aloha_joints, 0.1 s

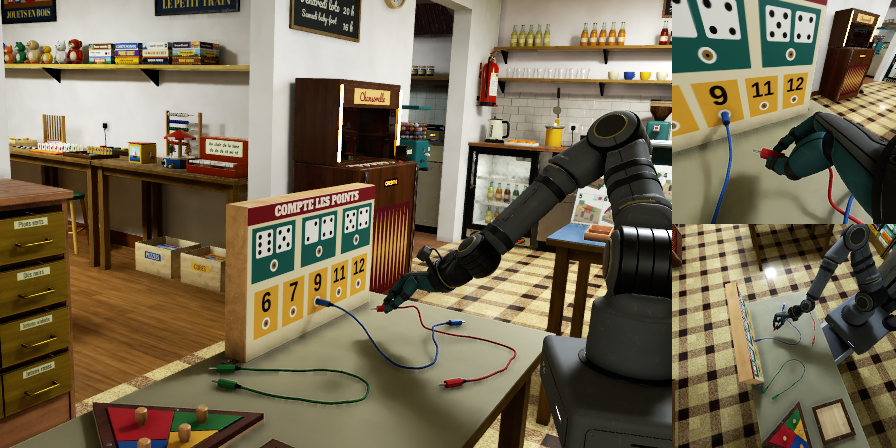R joints 96 47 62 135 23 -36 -3, 453 -217 64, 63 22 -75, 33 -94 0, 2, tips 16 28 105, 17 48 106, 6 38 53. Torso joints 484. Base. Camera 344 947 457, 18 -96 -19, -98 -20 4
[1.668, 0.817, 1.082, 2.349, 0.403, -0.634, -0.053, 0.03, 0.016, 0.028, 0.105, 0.017, 0.048, 0.106, 0.006, 0.038, 0.053, 0.484, 0.000, 0.000, 0.000]

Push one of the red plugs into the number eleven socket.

[1.486, 0.821, 1.033, 2.252, 0.647, -0.819, -0.027, 0.00, 0.019, 0.043, 0.099, 0.016, 0.033, 0.100, 0.006, 0.037, 0.054, 0.484, 0.000, 0.000, 0.000]
